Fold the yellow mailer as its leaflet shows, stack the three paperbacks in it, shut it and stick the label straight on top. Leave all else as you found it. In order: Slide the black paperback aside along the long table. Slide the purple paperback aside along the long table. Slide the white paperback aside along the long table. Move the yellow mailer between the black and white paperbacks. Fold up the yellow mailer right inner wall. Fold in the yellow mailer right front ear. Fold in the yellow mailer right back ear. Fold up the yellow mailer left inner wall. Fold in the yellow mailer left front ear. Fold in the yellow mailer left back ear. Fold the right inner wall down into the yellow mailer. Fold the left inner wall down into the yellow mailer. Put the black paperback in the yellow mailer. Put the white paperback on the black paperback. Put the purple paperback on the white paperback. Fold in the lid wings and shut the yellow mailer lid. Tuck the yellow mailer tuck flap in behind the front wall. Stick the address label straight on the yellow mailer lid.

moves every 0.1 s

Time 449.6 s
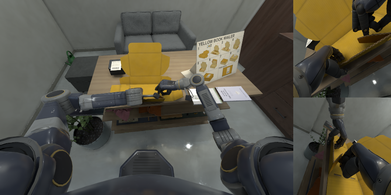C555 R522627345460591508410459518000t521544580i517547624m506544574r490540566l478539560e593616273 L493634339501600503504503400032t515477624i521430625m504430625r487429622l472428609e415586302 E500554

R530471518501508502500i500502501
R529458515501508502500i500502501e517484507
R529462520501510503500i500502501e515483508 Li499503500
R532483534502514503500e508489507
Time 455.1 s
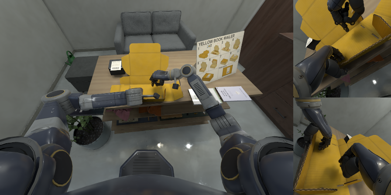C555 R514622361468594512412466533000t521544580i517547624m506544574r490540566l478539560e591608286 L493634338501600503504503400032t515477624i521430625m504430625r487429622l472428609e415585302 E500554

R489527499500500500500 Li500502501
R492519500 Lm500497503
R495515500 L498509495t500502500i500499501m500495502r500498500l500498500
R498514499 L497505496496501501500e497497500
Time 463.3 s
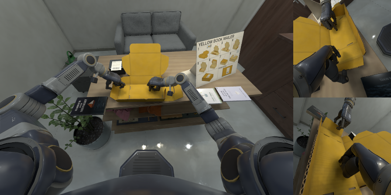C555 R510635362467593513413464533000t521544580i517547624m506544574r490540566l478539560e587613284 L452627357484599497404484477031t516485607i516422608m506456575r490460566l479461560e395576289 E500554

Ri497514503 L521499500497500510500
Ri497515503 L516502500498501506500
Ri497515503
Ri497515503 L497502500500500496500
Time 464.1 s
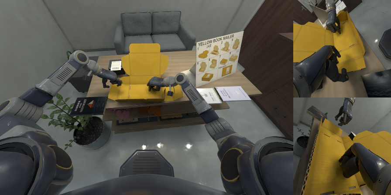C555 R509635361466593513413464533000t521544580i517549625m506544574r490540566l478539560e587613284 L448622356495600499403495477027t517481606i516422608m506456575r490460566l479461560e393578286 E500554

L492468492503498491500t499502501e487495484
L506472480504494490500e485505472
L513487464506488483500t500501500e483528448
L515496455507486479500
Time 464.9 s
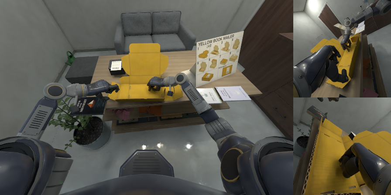C555 R510635362466593513413464533000t521544580i517550625m506544574r490540566l478539560e587613284 L457610330538590523422544455030t516484607i516422608m506456575r490460566l479461560e390601243 E500554

L503501494
hold
L499502502499500500500
Ri498512502
hold
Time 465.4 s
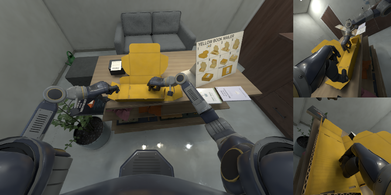C555 R510635362466593513413464533000t521544580i517551625m506544574r490540566l478539560e587613284 L458610329540588524424547454030t516484607i516422608m506456575r490460566l479461560e391603240 E500554

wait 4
Lt501500500i500499500
Lt519490504i500489505m500500509r500500502
Lt542471500i502464506m498483538r499499521l500502507
Lt549451487i505451498m497435548r496468550l495489533
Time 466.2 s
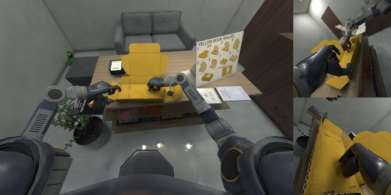C555 R510635362466593513413464533000t521544580i517550625m506544574r490540566l478539560e587613284 L458610329540588524424547454029t549466610i517395615m505449604r489461582l479463566e391603240 E500554

Lt532439472i510452484m499402521r493415540l486451542
Lt501441467i509475487m501413485r493400504l478424519
Lt485461477i505489490m501455476l486432490
Lt486484491i501498497m500491492r500484490l493470486
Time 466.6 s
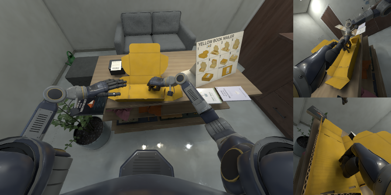C555 R509635362466593513413464533000t521544580i517550625m506544574r490540566l478539560e587613284 L458610329540588524424547454032t565401575i526359600m504350606r482361604l459389596e391603240 E500554

Lt494502504i496513512m499515511r501503502l500492493
Lt495518512i491546528m499559521r502535517l502509507
Lt486531514i491575526m501593493r505579504l509547513
Lt475541505i497577509m503581457r506587469l516575489
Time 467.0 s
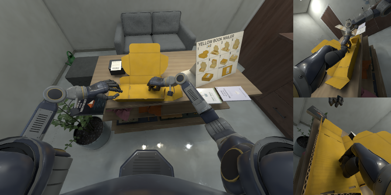C555 R509635362466593513413464533000t521544580i517550625m506544574r490540566l478539560e587613284 L458610329540588524424547454000t548422588i516420629m505435614r487426616l464417604e391603240 E500554

Lt471539494i501548498r505555447l515561464
Lt479526492i501518496l513525460
Lt489513497i500505499m500502493
Lt494502498i500503499m500501495r500500496l501500493
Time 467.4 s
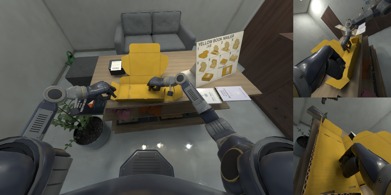C555 R510635362466593513413464533000t521544580i517550625m506544574r490540566l478539560e587613284 L458610329540588524424547454000t523455582i517452625m506456577r490460567l478461561e391603240 E500554

L499508502t497501498
L499528502i500501500
L499543503i500501500e517519488
L499541503i500501500e515516489
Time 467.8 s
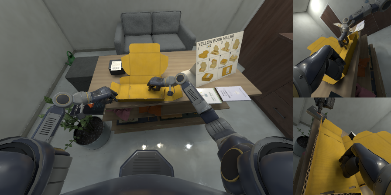C555 R509635362466593513413464533000t521544580i517550625m506544574r490540566l478539560e587613284 L458623329541588524425547454000t521456580i517453624m506457574r490459566l478461560e396608237 E500554

Ri498511502 L498530507500501501500i500499500e508509499
L497510522500503501500i500499500e496498523
L500495535500506501500e488488544
L509490537499508502500i500498501
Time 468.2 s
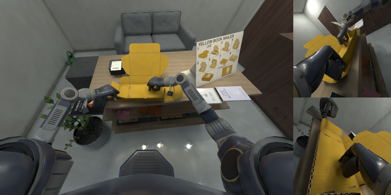C555 R510635362466593513413464533000t521544580i517550625m506544574r490540566l478539560e587613284 L458626339541589521421546459000t521456580i518455624m506457574r490459566l478461560e395608246 E500554

L518492532499509502500
Ri498512502 L527497525499509502500i499498501
L533502517500509502500i499497501
L534507507500509502500e508495528
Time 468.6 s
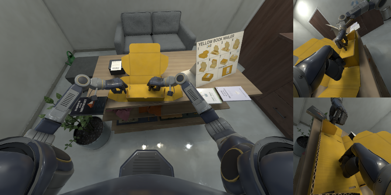C555 R509635362466593513413464533000t521544580i517550625m506544574r490540566l478539560e587613284 L469624348540590514415543469000t521456580i517454624m506457574r490459566l478461560e396603267 E500554

Ri498511502 L531509499500508502500i499496501e507497519
L525507493500506501500e505500510
L518505490500505500500
L511504490i499496501
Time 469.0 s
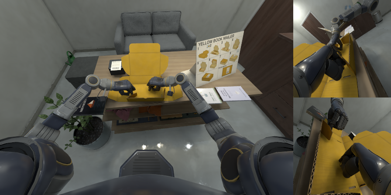C555 R509635362466593513413464533000t521544580i517550625m506544574r490540566l478539560e587613284 L480627345540591510411541479000t521456580i517454624m506457574r490459566l478461560e398602273 E500554

Ri498512502 L506503493500501500500
L502502497
Ri498512502 Li499495502
Ri498512502
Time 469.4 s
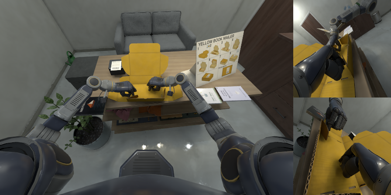C555 R509635362466593513413464533000t521544580i517550625m506544574r490540566l478539560e587613284 L482628343540591510411541479000t521456580i517451625m506457574r490459566l478461560e398603272 E500554

Ri498512502
Ri498512502
Ri498512502
Ri498512502 Li500501500
Li500502499
Li500499500
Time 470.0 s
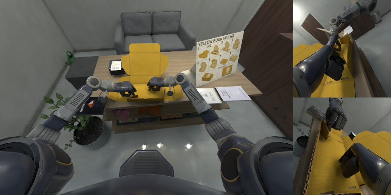C555 R509635362466593513413464533000t521544580i517550625m506544574r490540566l478539560e587613284 L482628343540591510411541479000t521456580i517449625m506457574r490459566l478461560e398603272 E500554

Li500501500
Li499497501
Li500498501
Li500499500
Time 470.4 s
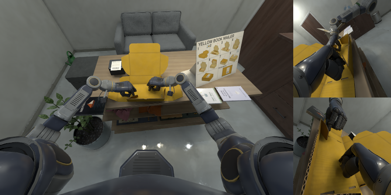C555 R509635362466593513413464533000t521544580i517550625m506544574r490540566l478539560e587613284 L482628343540591510411541479000t521456580i517451625m506457574r490459566l478461560e398603272 E500554

hold
hold
L500501500499500500500i499497501
Li499496501
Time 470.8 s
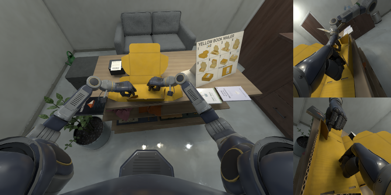C555 R509635362466593513413464533000t521544580i517550625m506544574r490540566l478539560e587613284 L482628343540591509411541479000t521456580i517450625m506457574r490459566l478461560e398603272 E500554

Li499498501
L496497504500498500500
L482487512500495499500i500503499
L470475517500492498500i500503499
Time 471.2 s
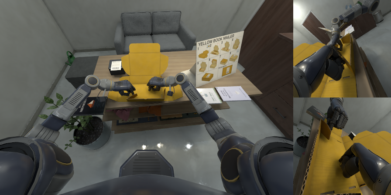C555 R509635362466593513413464533000t521544580i517550625m506544574r490540566l478539560e587613284 L478625345540591511412541476000t521456580i517449626m506457574r490459566l478461560e397602271 E500554

Ri498512502 L469461515501490498500e485483496
L472459516502488498500i500502499e484481495
L471477528503480497500i500502500
L470497541505473496500i500502500
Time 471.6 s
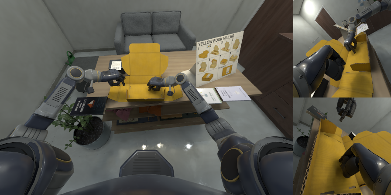C555 R509635362466593513413464533000t521544580i517550625m506544574r490540566l478539560e587613284 L465611355539589522421545459000t521456580i517452624m506457574r490459566l478461560e392597269 E500554

Ri498512502 L469505546506471496500i500500501
L469508547506471496500e503507495
L471511547506471496500e503505499
L478519543506473496500i500501500e508509504
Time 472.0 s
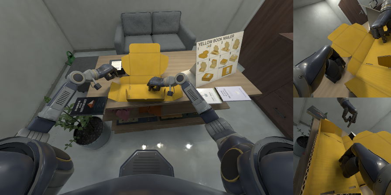C555 R509635362466593513413464533000t521544580i517550625m506544574r490540566l478539560e587613284 L451613376530584545448554433000t521456580i517452624m506457574r490459566l478461560e393600267 E500554

L493534534505481498500e516517506
L509544523503489500500i500501500e522521507
L520540511502494500500e522521505
L522526499500500500500i500499500e513513501
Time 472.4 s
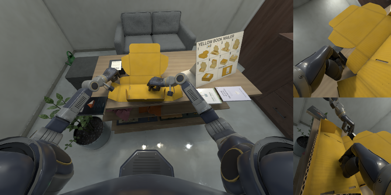C555 R509635361466593513413464533000t521544580i517550625m506544574r490540566l478539560e587613284 L453628387522581554464558427000t521456580i517453624m506457574r490459566l478461560e401607270 E500554

L513503486498508501500
L509488477496514501500
L514483475496515501500i500499500
L522483478496515501500e490486503
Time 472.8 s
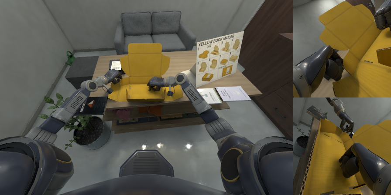C555 R510635362466593513413464533000t521544580i517550625m506544574r490540566l478539560e587613284 L457626380528583548454556431000t521456580i518454624m506457574r490459566l478461560e396602268 E500554

L530489483494513501500
L534497488494509502500
L534505495496500502500
L533511501497493501500
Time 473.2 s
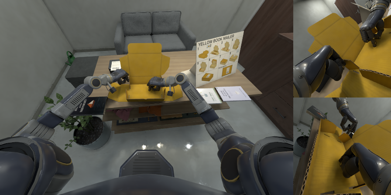C555 R509635362466593513413464533000t521544580i517550625m506544574r490540566l478539560e587613284 L472623372531587537443549434000t521456580i518455624m506457574r490459566l478461560e395597274 E500554

L528511508498492501500
L521511513499493501500
Ri498512502 L513511513499495501500i499496501e516509511
Ri498512502 L507510510
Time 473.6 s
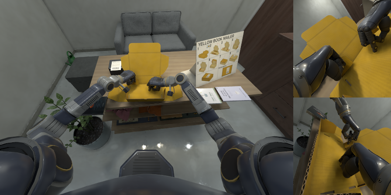C555 R509635362466593513413464533000t521544580i517550625m506544574r490540566l478539560e587613284 L482628377526589538449546427000t521456580i518455624m506457574r490459566l478461560e403602281 E500554

Ri498512502 L502505507i499495502
Ri498512502
Ri498512502 Li499495502
Ri498512502
